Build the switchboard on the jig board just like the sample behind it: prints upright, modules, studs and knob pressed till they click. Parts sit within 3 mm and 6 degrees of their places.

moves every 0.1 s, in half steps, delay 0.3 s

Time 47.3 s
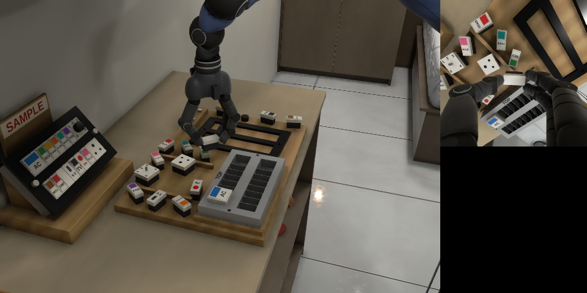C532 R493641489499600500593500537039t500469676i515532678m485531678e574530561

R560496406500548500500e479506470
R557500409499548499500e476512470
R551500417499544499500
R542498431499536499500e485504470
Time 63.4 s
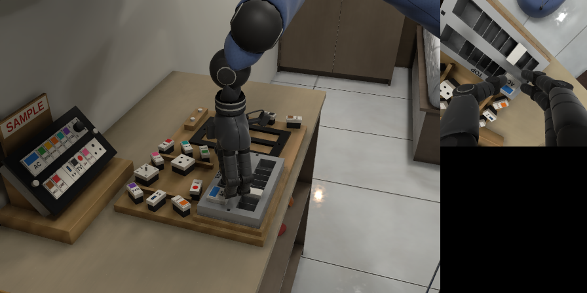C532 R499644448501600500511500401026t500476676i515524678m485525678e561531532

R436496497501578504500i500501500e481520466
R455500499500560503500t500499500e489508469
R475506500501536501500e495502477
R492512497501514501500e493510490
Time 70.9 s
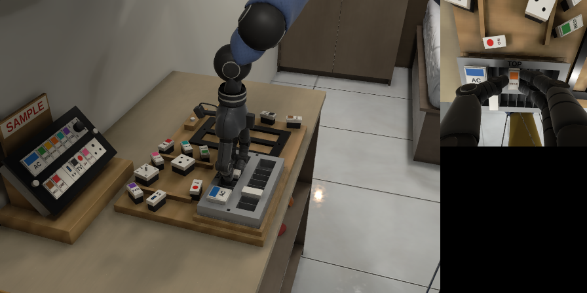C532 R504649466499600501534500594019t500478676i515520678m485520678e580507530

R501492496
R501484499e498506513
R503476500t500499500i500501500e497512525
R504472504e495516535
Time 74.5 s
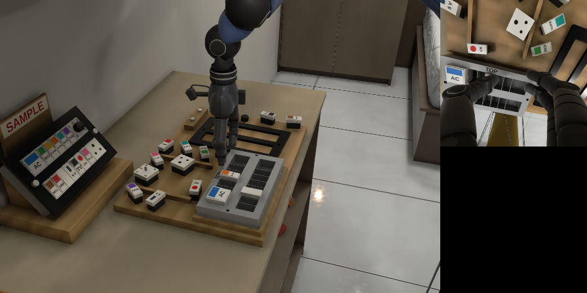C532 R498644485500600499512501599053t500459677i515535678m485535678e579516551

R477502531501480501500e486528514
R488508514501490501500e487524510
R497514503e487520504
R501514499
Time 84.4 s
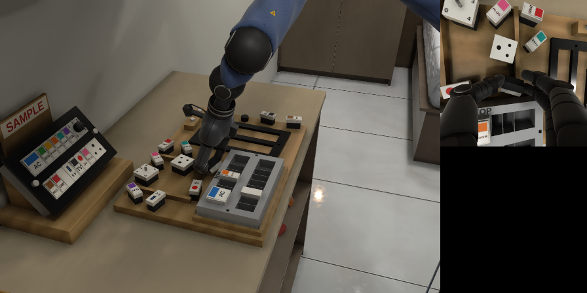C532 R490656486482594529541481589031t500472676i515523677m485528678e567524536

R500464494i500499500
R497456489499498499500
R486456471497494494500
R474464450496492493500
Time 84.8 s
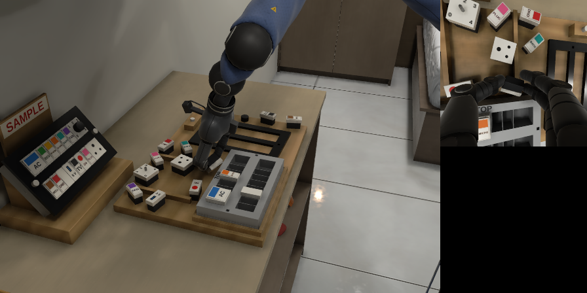C532 R490653486482594529541481589030t500472676i515521677m485528678e568523536

R460480427494488491500
R451492414492484489500e467522432
R446498407490482487500e465528426
R446498404489482488500e463532424
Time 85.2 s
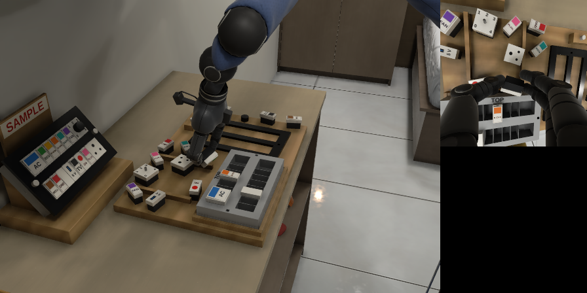C532 R484645476485596524535482592030t500472676i515521677m485528678e567521529

R448498406489484488500
R446498407487484490500
R446498407487482490500
R448502409487482490500
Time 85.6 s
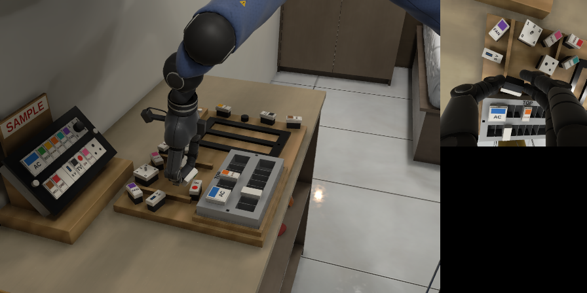C532 R474645458492598516522486597030t500472676i515521677m485528678e561525516

R449512407487484493500
R451526411487484493500
R459540429489488494500
R473550449492492497500
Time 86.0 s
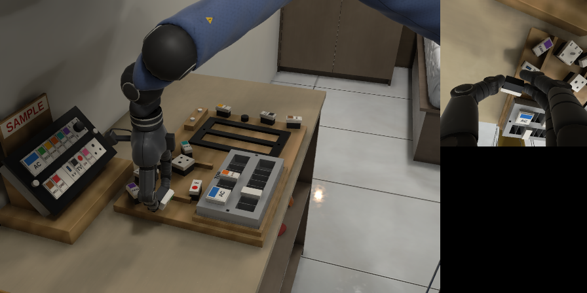C532 R462645438499600507508493599030t500472676i515521677m485528678e555534496

R486548474496496499500
R496538493
R501522499
R503508500499500501500
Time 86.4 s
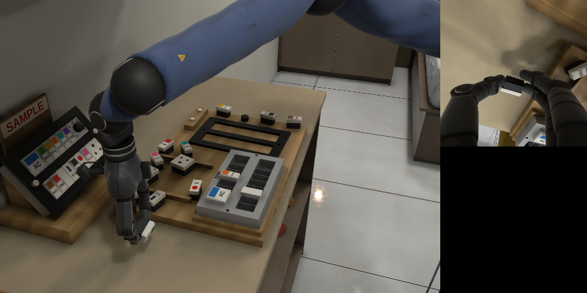C532 R454655423504600500500500600030t500472676i515521677m485528678e550548479

hold
hold
hold
hold
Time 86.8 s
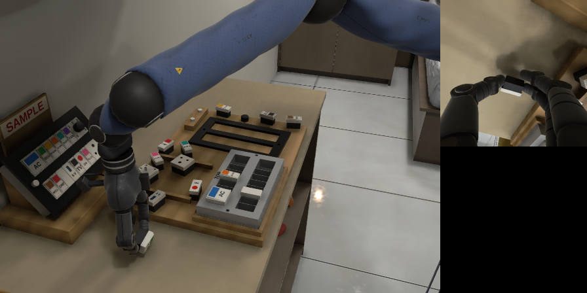C532 R453659423504600499499501600030t500472676i515521677m485528678e548552478

R503498500
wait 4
R503498503
hold
hold
hold
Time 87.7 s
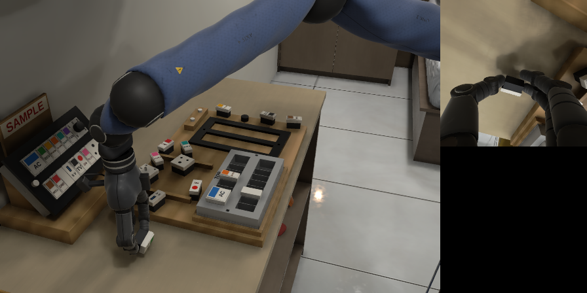C532 R453660423504600499499501600030t500472676i515521677m485528678e548552479

R501500499
R501504499
R503510500
R503514500
R503514500
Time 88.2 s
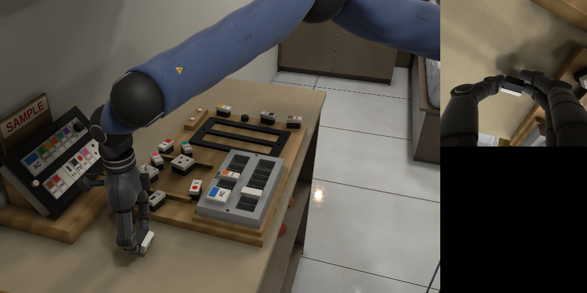C532 R453660423504600499499501600030t500472676i515521677m485528678e548552479

R503508500
R501502499
Rt500505499m500493499
Rt500502500m500498500
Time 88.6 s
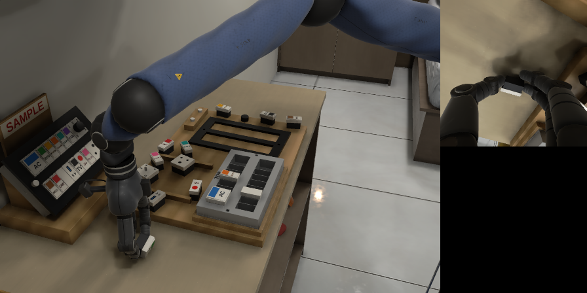C532 R453664423504600499499501600030t500472676i515521677m485528678e547554480

Rt500499500i500501500m500501500
Rt500498500i500502500m500502500
Rt500496499i500504500m500503499
Rt500495500i500505500m500504500
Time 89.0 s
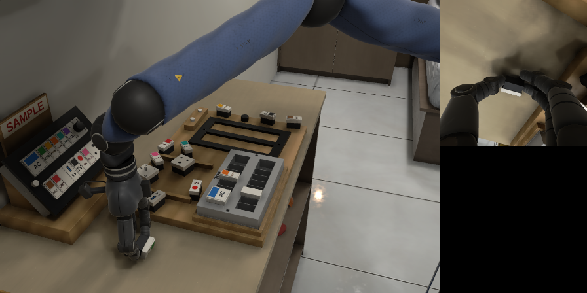C532 R453664423504600499499501600031t500472676i515521677m485529679e547554480

Rt500493500i500512501m500506500
Ri500511501m500504500
Ri500509501
hold
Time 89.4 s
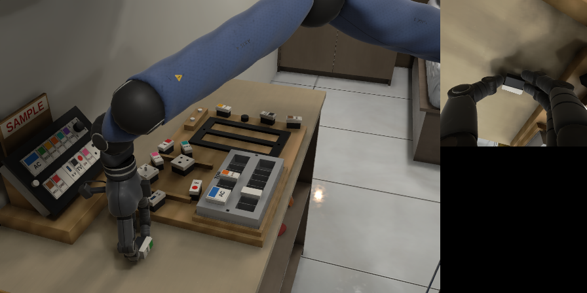C532 R453664423504600499499501600041t500466676i515526677m485534678e547554480

hold
R503498500
R503496500
R503488500
R503478500
R503466500501500501500
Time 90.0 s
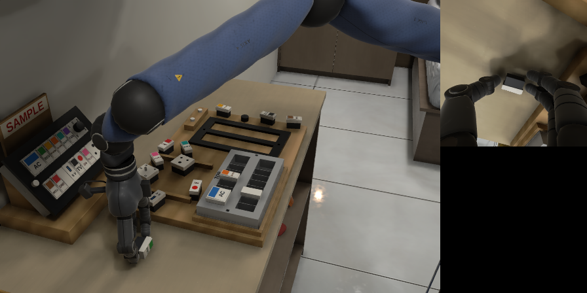C532 R453664423504600499499501600050t500463676i515535678m485536678e547554480

R503462500501500504500
R504472499501500510500
R507486499504500518500
R510494499507500527500
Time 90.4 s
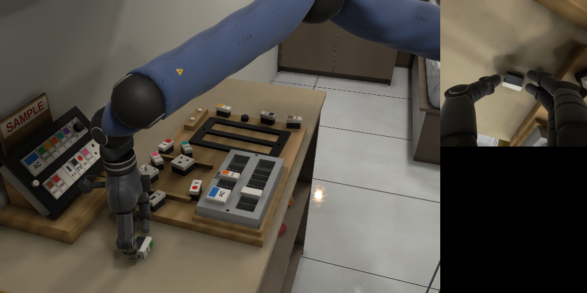C532 R453659423503600500499500600050t500463676i515535678m485536678e549550480

R513496499508500531500
R514494497508500534500
R514494497508500537500
R513496496508500537500
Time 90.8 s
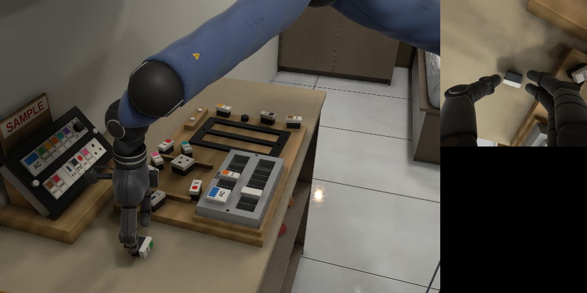C532 R454656423487599503500496600050t500463676i515535678m485536678e551542489

R511498497506500535500
R513500496508500534500
R513498499509502536500e501498496
R511498497508502537500e493514498
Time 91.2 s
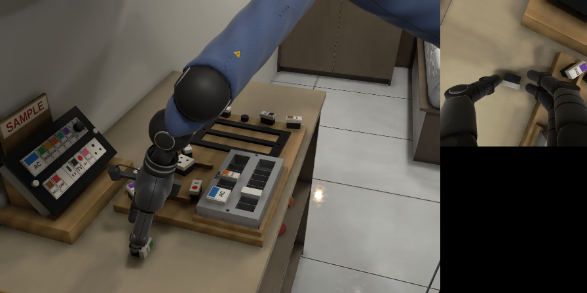C532 R456655423464593509502491600050t500463676i515535678m485536678e554536493

R511500497508500537500e495514489
R511498497509500536500e492518480
R511496495509500536500e486526480
R510498496508500531500e488526473
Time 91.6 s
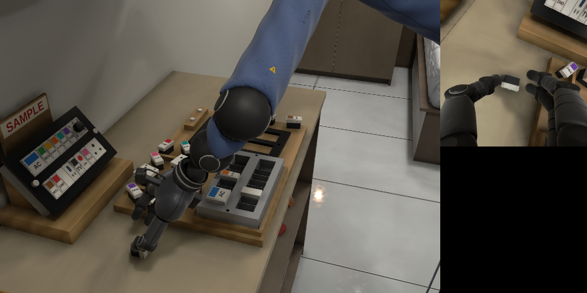C532 R457655423438577515506486599050t500463676i515535678m485536678e555535493

R507500499507502524500e496514465
R504500499504502516500
R504498499503500509500
hold
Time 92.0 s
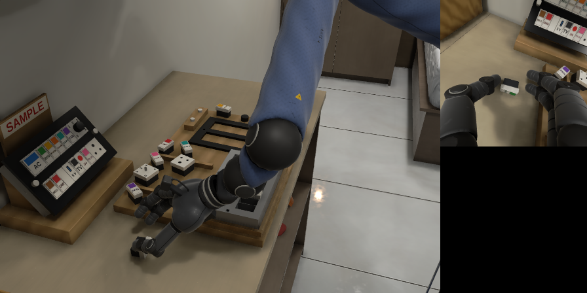C532 R459655423423561518509482598050t500463676i515535678m485536678e553538489

hold
hold
hold
R501498499
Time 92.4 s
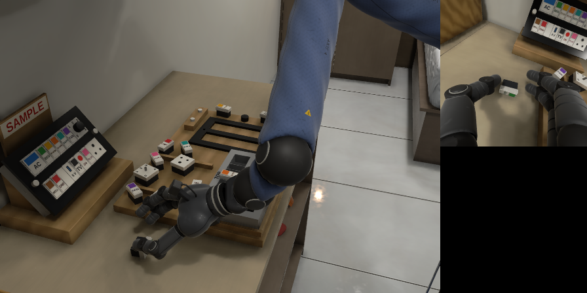C532 R459655423418554520511481598050t500463676i515535678m485536678e554538485

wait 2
R503500497
R501504496500502500500
R500514497
R501524499
R503530497
R503528497t500503500i500496500m500496500e480538508
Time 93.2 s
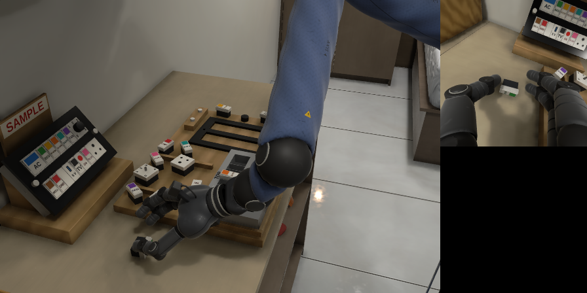C532 R459655422418554520512481597050t500463676i515535678m485536678e553539485

R501520499t500504500m500495500e483534514
R501512501i500496500m500495500
Rt500504500i500496500m500495500
Rt500504500i500496500m500495500
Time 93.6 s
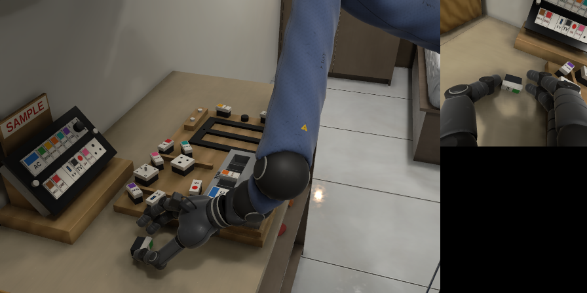C532 R459662422419554521512481597049t500464676i515535678m485535678e551544484

Rt500499500i500496500m500499500
R500498500t500501500i500499500m500498499
Rt500504499i500499500m500496499
Rt500508498i500497499m500494498
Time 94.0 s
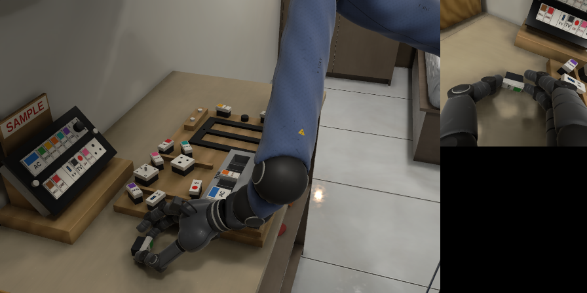C532 R459663422419554521512481597040t500468676i515529678m485531678e550546484

hold
R503490500t500508498i500496499m500493498
R503482500499500499500m500492499
R506476497497500491500t500506499m500491498
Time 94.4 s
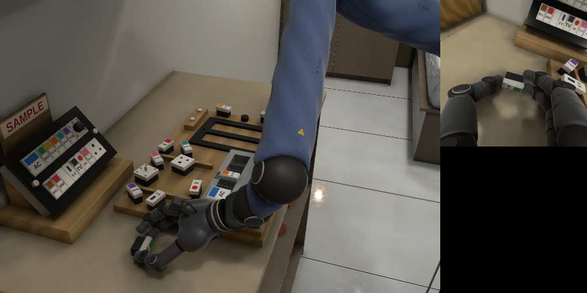C532 R459664422419554521512481597037t500469676i515526677m485531678e550546484

R509476497496500482500
R513482499493500470500
R514488497491500462500
R516492496488500459500
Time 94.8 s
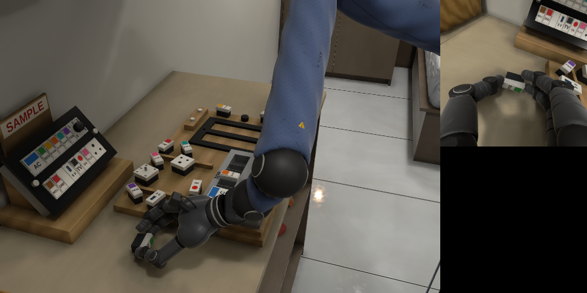C532 R460660422421558520511482598035t500470676i515524677m485531678e551543489

R516494496489500457500
R516494496489500457500
R516496496489498457500
R516496496489498457500
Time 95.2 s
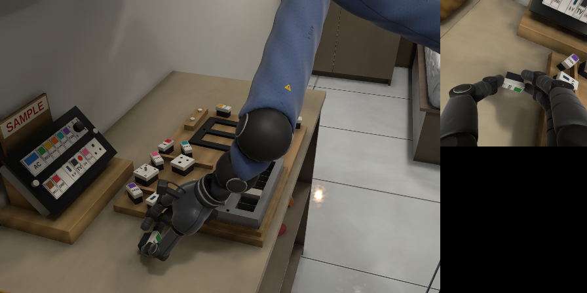C532 R463659421438576516507486599035t500470676i515524677m485531678e551543497

R516496496489500457500
R513496496491502459500
R513500496491500459500e493516470
R516500496489500457500e498504455
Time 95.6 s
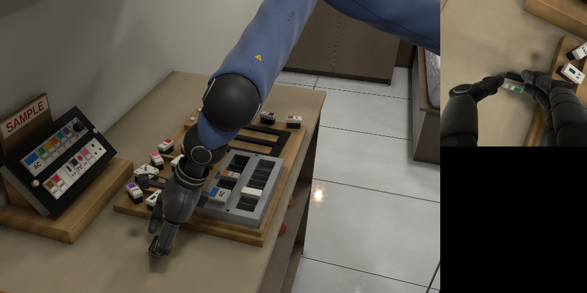C532 R467659421465593509503492600035t500470676i515524677m485531678e549546503

R516496496491500459500e498506443
R514498497491500459500e497514431
R514502497491500459500e499520418
R511504497492502466500e500520419
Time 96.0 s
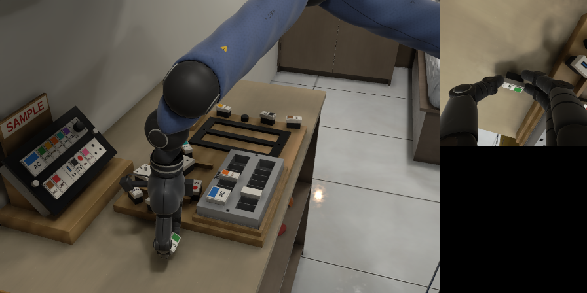C532 R470659420495600501502499600035t500470676i515524677m485531678e548549498

R509506497495502474500
R507508499
R504512499
R503508500500500500500
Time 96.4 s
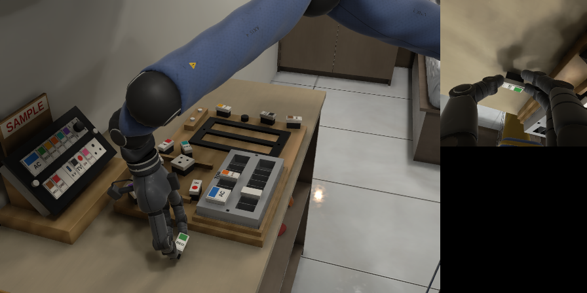C532 R474660419526596493503506600035t500470676i515524677m485531678e548552481

R503502500
hold
R503498500t500505499m500492499
Rt500502500m500497500
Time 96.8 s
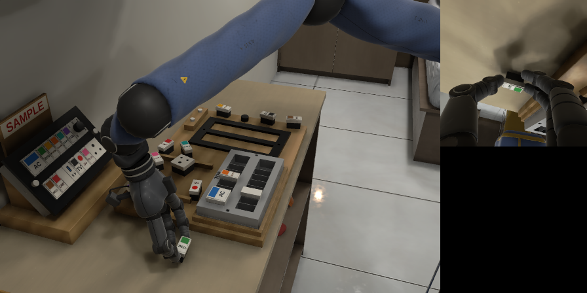C532 R474662419530595493503507600035t500470676i515524677m485531678e547553480

Rt500499500i500501500m500501500
Rt500498500i500502500m500502500
Rt500497500i500504500m500504500
Rt500496500i500505500m500504500
Rt500494500i500510501m500505500
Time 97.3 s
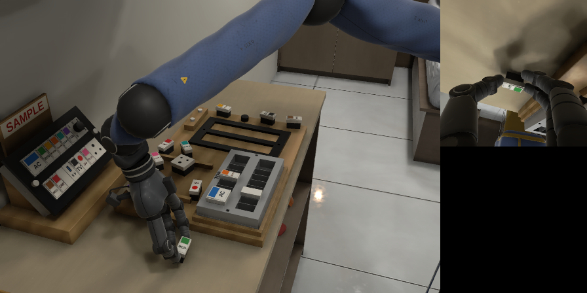C532 R474662419530595493503507600036t500469677i515524677m485532679e547553480

Ri500510501m500503499
hold
hold
Rt500499500
